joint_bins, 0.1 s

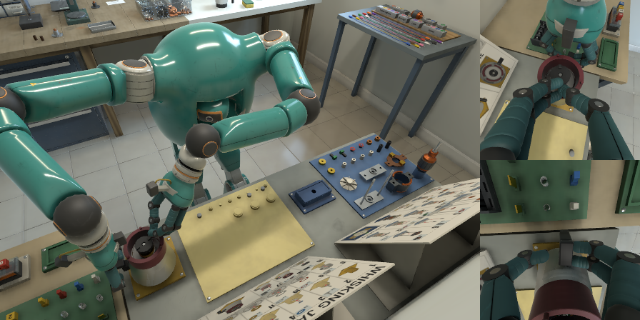R joints 121 95 -105 100 -76 75 25, 487 -420 58, -1 -1 -100, -100 -1 1, 29, tips 0 -24 129, 12 23 130, -12 22 130. L joints 117 11 -66 73 -103 59 -77, 477 -311 142, 16 -62 -76, -97 -26 1, 0, tips 0 5 145, 12 -3 146, -12 -4 146. Torso joints 388. Base. Camera 849 -295 709, -61 32 -72, 46 89 1

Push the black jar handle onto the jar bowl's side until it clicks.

128 128 128 127 128 128 128 30 128 128 128 128 128 128 128 128 128 128 128 128 128 128 128 128 0 128 128 128 128 128 128 128 128 128 128 128 128 128
